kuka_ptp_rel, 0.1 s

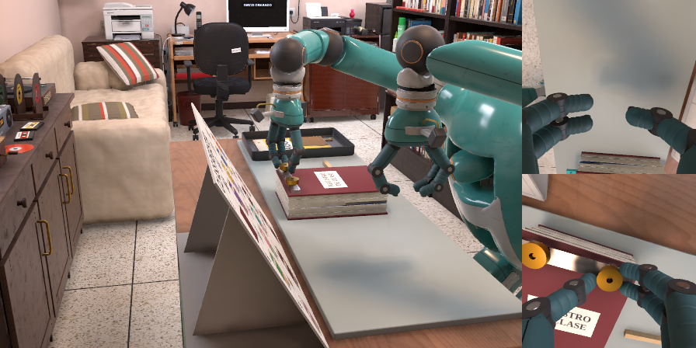R joints 134 50 -87 80 110 -92 135, 565 -78 97, 0 -1 -100, 23 -97 1, 23, tips 0 -21 146, 12 19 146, -12 19 146. L joints 132 86 -78 106 -67 102 47, 470 268 146, -1 1 -100, 100 -10 -1, 30, tips 0 24 129, 12 -23 131, -12 -23 130. Torso joints 357. Base. Camera 932 1011 488, -26 -90 -34, -96 27 0

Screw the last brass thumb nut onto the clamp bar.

R: PTP_REL {A1 -0.91, A2 0.21, A3 1.45, A4 0.34, A5 -0.99, A6 -0.63, A7 -11.37}
R: GRIP(26.8)
L: PTP_REL {A1 0.02, A2 -0.04, A3 0.00, A4 -0.05, A5 0.00, A6 0.02, A7 0.00}
